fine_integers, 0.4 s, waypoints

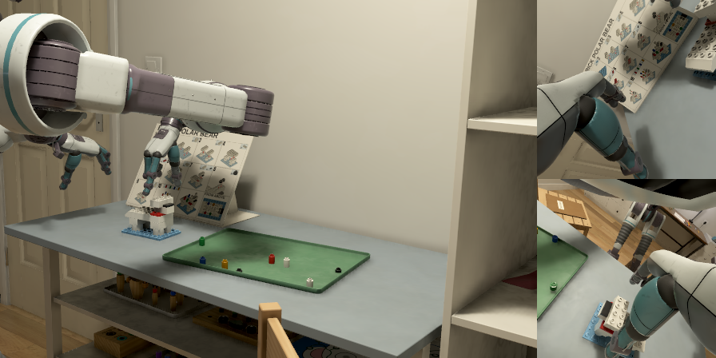R 650 -129 147, 0 -1 -100, -98 18 0, 82, tips 22 -13 152, 21 125 154, 8 54 93. L 680 148 141, 40 26 -88, -84 48 -24, 119, tips 22 14 152, 30 -130 154, 6 -130 154. Camera -1048 -1081 567, 92 34 -20, 35 -94 3
64967,-12908,14692,20052,-24077,92,8210,2166,-1277,15214,2142,12545,15408,827,5403,9265,67980,14806,14132,-13842,22491,205,11900,2155,1355,15194,2991,-12966,15357,582,-13018,15446

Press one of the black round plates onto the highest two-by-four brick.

63557,-20048,17318,20050,-24090,86,5776,2181,561,15290,2151,11039,15409,825,5399,9284,67946,14788,14176,-13838,22486,206,11900,2155,1355,15194,2991,-12966,15357,582,-13018,15446
